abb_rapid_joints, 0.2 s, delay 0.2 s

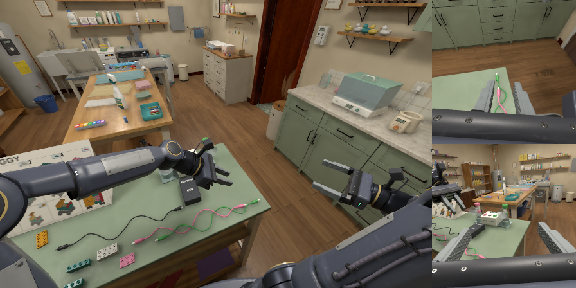R joints 102 11 21 106 64 100 41, 288 -468 268, 84 53 -7, 53 -85 2, 110. L joints -16 38 27 95 21 38 102, 395 -183 234, -11 -78 -62, -99 16 -3, 30. Torso joints 527. Base. Camera 53 -29 692, 73 -24 -64, -32 -95 0
T_ROB_R: MoveAbsJ [101.6,10.8,20.5,106.1,64.3,99.9,40.8], vmax, fine, tool0;
T_ROB_R: g_MoveTo 110.0;
T_ROB_L: MoveAbsJ [-16.0,38.4,27.1,94.5,20.6,38.0,102.0], vmax, fine, tool0;
T_ROB_L: g_MoveTo 30.3;
Set_torso [527.0];
Set_base [0.0,0.0,0.0];

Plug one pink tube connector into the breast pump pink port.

T_ROB_R: MoveAbsJ [101.6,10.7,20.5,106.1,64.3,99.9,40.8], vmax, fine, tool0;
T_ROB_L: MoveAbsJ [-20.9,47.3,22.4,95.7,16.6,27.3,106.3], vmax, fine, tool0;
Set_base [0.2,-0.2,0.0];
